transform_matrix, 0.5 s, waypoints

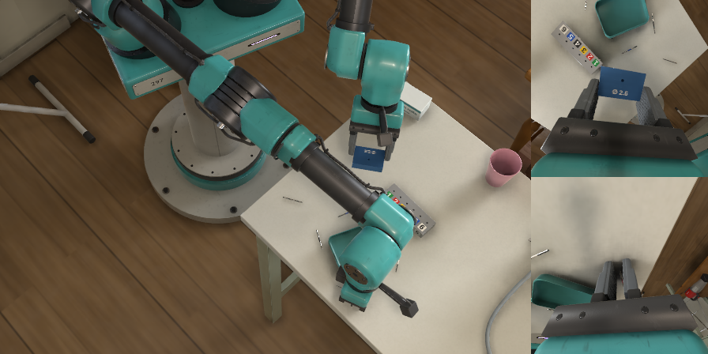R 844 11 13, 4 -2 -100, 62 -78 5, 14. L 618 146 133, 35 -25 -90, -59 -81 0, 60. Camera 1121 -281 1350, -40 16 -90, 42 91 -3
right matrix: 0.781 0.623 0.045 0.844 0.625 -0.780 -0.025 0.011 0.020 0.047 -0.999 0.013; gripper: 0.014
left matrix: 0.728 -0.589 0.351 0.618 -0.532 -0.808 -0.253 0.146 0.432 -0.003 -0.902 0.133; gripper: 0.060

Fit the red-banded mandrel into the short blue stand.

right matrix: 0.781 0.623 0.045 0.844 0.625 -0.780 -0.025 0.012 0.020 0.047 -0.999 0.012; gripper: 0.000
left matrix: 0.728 -0.589 0.352 0.618 -0.532 -0.808 -0.253 0.146 0.433 -0.003 -0.901 0.134; gripper: 0.050
